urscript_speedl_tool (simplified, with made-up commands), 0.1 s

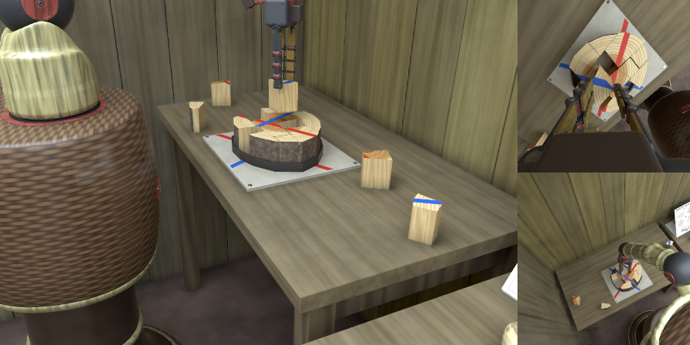R 50 305 1116, 0 100 -1, -38 -1 -93, 39. Base. Camera 497, -1 44 90, 100 1 0

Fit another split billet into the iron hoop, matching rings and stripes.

speedl(in_tool([-0.015, -0.200, 0.010, 0.00, 0.00, 0.00]), a=5)
rq_move(189)
set_base([0.000, 0.000, 0.00])
